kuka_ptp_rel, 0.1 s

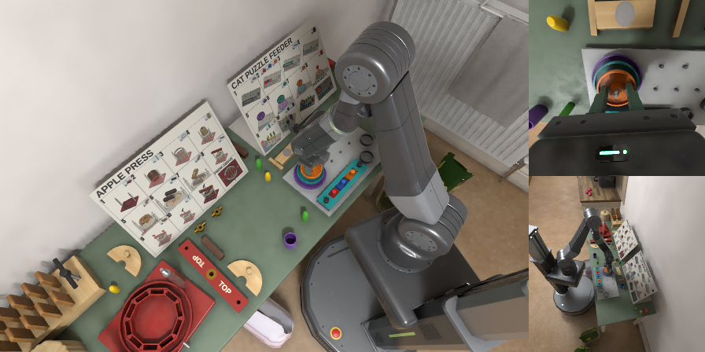R joints -29 43 112 1 25 -1, 406 119 73, -1 1 -100, 49 -87 -1, 33. Torso joints 434. Base. Camera -38 448 1068, 43 -15 -89, -39 -92 -3

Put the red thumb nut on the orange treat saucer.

PTP_REL {A1 -0.02, A2 -0.64, A3 -0.13, A4 -0.03, A5 0.76, A6 0.06}
